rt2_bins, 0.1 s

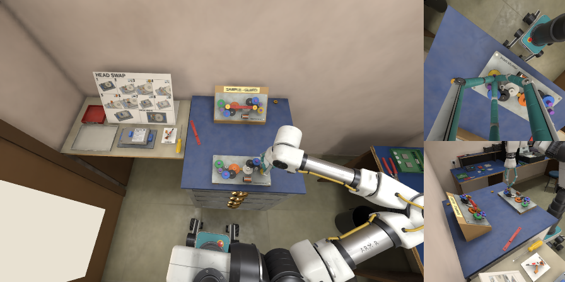R 435 -212 78, -1 0 -100, -16 99 0, 1, tips 0 -6 199, 7 4 199, -6 4 200. Base. Camera 111 0 907, 47 7 -88, 13 -99 0

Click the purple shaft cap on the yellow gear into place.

0 128 128 127 128 128 128 255 128 129 128 126 127 128 128 128 128 128 128 128
